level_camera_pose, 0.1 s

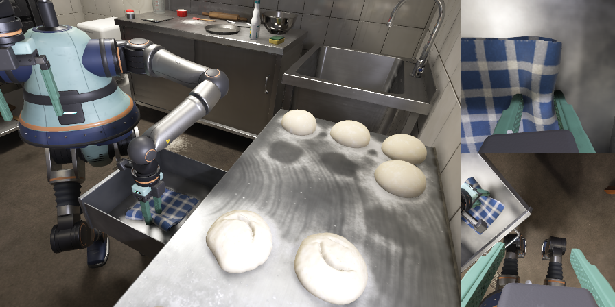R -389 275 504, 0 100 0, -95 0 -31, 80. L -192 611 537, 0 100 1, -39 1 -92, 36. Camera 626, 3 58 81, 100 -5 0
R403569376500600500405500469080 L452653384500600501461501408036

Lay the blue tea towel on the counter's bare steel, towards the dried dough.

L452654386499600501461501408026
